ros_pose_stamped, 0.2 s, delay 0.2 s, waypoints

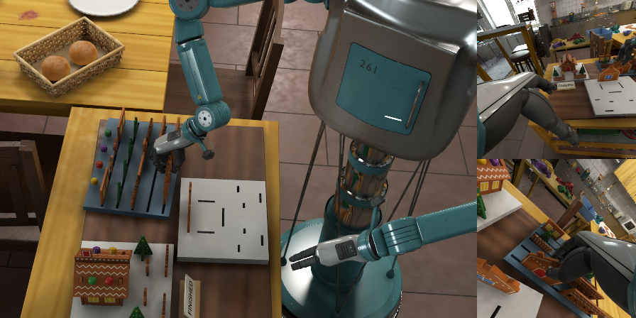R 374 -427 115, 0 0 -100, 41 -91 0, 13, tips 15 33 125, 21 61 126, 4 61 125. L 499 45 241, -30 -40 -87, -79 61 -1, 96, tips 15 12 123, 21 -106 124, 4 -106 125. Base. Camera 1497 279 1624, -61 -28 -74, -49 87 8
right_pose: {position: {x: 0.3740, y: -0.4268, z: 0.1148}, orientation: {x: 0.977, y: 0.211, z: 0.002, w: 0.000}}
right_gripper: {position: 0.0133}
right_thumb: {thumb_x: 0.0152, thumb_y: 0.0326, thumb_z: 0.1248}
right_index: {index_x: 0.0208, index_y: 0.0608, index_z: 0.1257}
right_middle: {middle_x: 0.0041, middle_y: 0.0609, middle_z: 0.1253}
left_pose: {position: {x: 0.4988, y: 0.0450, z: 0.2414}, orientation: {x: 0.423, y: -0.868, z: 0.116, w: 0.231}}
left_gripper: {position: 0.0960}
left_thumb: {thumb_x: 0.0151, thumb_y: 0.0120, thumb_z: 0.1231}
left_index: {index_x: 0.0212, index_y: -0.1056, index_z: 0.1242}
left_middle: {middle_x: 0.0041, middle_y: -0.1062, middle_z: 0.1253}
base: {forward: 0.0000, left: 0.0000, turn_left: 0.000}

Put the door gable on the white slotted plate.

right_pose: {position: {x: 0.3745, y: -0.4268, z: 0.1134}, orientation: {x: 0.977, y: 0.212, z: 0.002, w: 0.000}}
right_gripper: {position: 0.0000}
right_thumb: {thumb_x: 0.0153, thumb_y: 0.0405, thumb_z: 0.1248}
right_index: {index_x: 0.0208, index_y: 0.0523, index_z: 0.1259}
right_middle: {middle_x: 0.0041, middle_y: 0.0543, middle_z: 0.1254}
left_pose: {position: {x: 0.4987, y: 0.0455, z: 0.2414}, orientation: {x: 0.423, y: -0.868, z: 0.117, w: 0.231}}
base: {forward: -0.0001, left: 0.0000, turn_left: 0.000}
